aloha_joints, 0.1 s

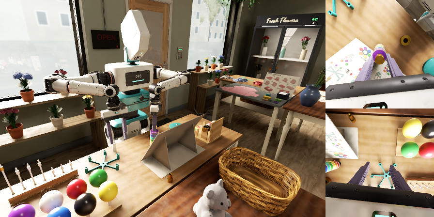R joints 112 70 -111 116 -90 82 -128, 433 -331 218, 15 -1 -99, -10 -99 0, 68. L joints 93 4 -95 92 93 -85 -45, 396 -52 178, 0 0 -100, -74 67 0, 44. Torso joints 402. Base. Camera 1174 -702 733, -68 63 -38, 67 74 3
[1.621, 0.076, -1.657, 1.600, 1.619, -1.491, -0.787, 0.35, 1.958, 1.214, -1.931, 2.028, -1.566, 1.423, -2.238, 0.53, 0.402, 0.000, 0.000, 0.000]

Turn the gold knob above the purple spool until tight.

[1.627, 0.076, -1.669, 1.598, 1.627, -1.479, -0.283, 0.35, 1.955, 1.214, -1.932, 2.028, -1.569, 1.419, -2.238, 0.53, 0.404, 0.000, 0.000, 0.000]
